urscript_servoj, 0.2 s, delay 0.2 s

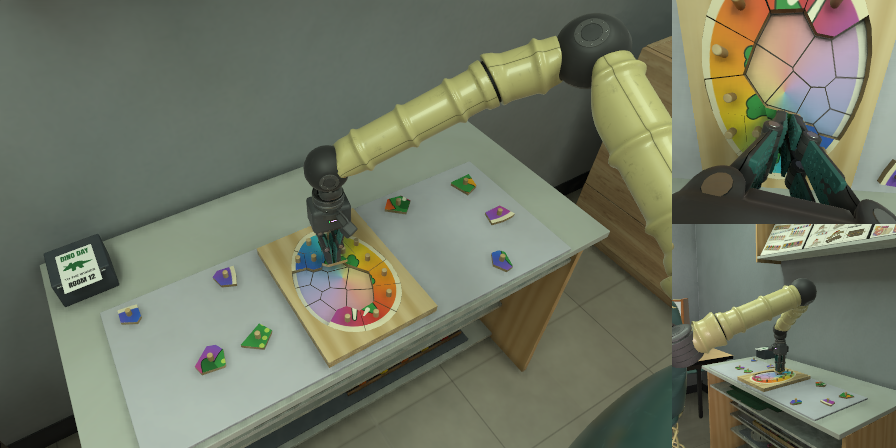R joints 118 32 47 99 -68 -62 -100, 773 -152 71, -1 0 -100, 47 88 -1, 5. Torso joints 519. Camera 215 369 944, 50 -48 -72, -71 -70 -2
servoj([2.0552, 0.5508, 0.8278, 1.7203, -1.1815, -1.0839, -1.7412])
rq_move(243)
set_torso([0.519])

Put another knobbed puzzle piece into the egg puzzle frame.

servoj([2.0528, 0.5497, 0.8230, 1.7208, -1.1873, -1.0763, -1.7355])
rq_move(239)
